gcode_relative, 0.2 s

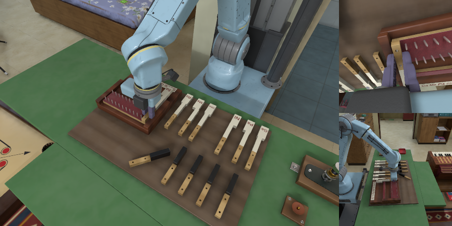R 496 -52 60, 1 1 -100, 5 -100 -1, 11. Camera 787 209 520, -54 -36 -76, -57 82 1

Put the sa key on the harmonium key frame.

G91 G1 X-0.6 Y1.4 Z-0.2 A0.0 B0.0 C0.0 S26.4
